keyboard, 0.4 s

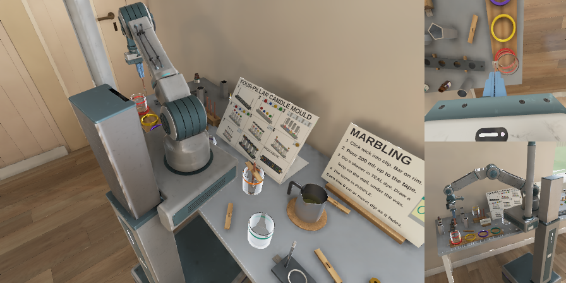R -380 554 1188, 1 100 0, -83 1 -55, 1. Base. Camera 784, -2 65 76, 100 2 0

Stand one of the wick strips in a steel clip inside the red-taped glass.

> a37 f17 s4 q1 x1
